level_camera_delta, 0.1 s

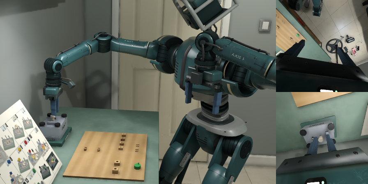R -354 533 1386, -1 100 1, -4 1 -100, 28. L 219 357 1026, 0 100 0, 60 0 -80, 110. Base. Camera 671, 1 30 95, 100 -3 0

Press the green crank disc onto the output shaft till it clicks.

R543497470500496500500 L500500500 B500500500
